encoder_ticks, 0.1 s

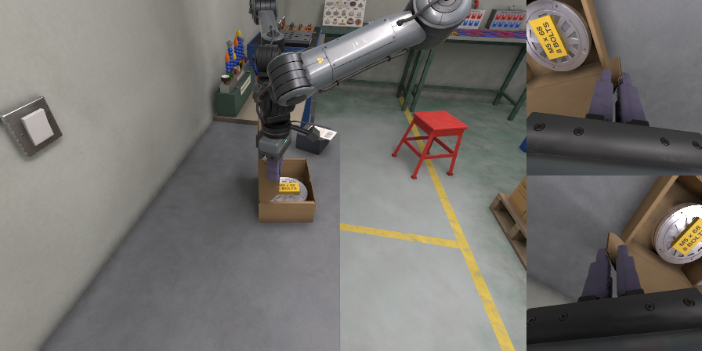R joints -14 12 -46 101 16 -83 36, 232 -55 213, 0 -1 -100, 9 100 -1, 12. L joints 37 24 -63 69 -67 -43 43, 438 154 213, 0 0 -100, 95 31 0, 11. Torso joints 767. Base. Camera 892 526 671, -58 -53 -62, -67 74 0
1887,2190,1526,3203,2235,1105,2460,12,2466,2318,1326,2835,1281,1558,2535,11,767,0,0,2048

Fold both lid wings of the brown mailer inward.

1905,2163,1482,3177,2359,1109,2600,12,2409,2317,1391,2873,1263,1499,2757,10,767,0,0,2048
